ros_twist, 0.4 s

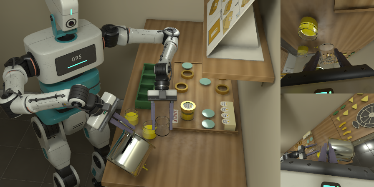R 626 -54 305, 23 62 -75, 20 -79 -59, 6. L 538 179 112, 55 -43 -71, 61 79 0, 65. Base. Camera 1497 -656 1290, -63 47 -61, 61 80 -1

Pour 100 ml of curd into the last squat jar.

right_twist: {linear: {x: 0.000, y: 0.000, z: 0.000}, angular: {x: 0.00, y: 0.00, z: 0.00}}
right_gripper: {position: 0.000}
left_twist: {linear: {x: 0.099, y: -0.198, z: -0.069}, angular: {x: 0.01, y: 0.00, z: -0.18}}
left_gripper: {position: 0.055}
cmd_vel: {linear: {x: 0.000, y: 0.000}, angular: {z: 0.000}}
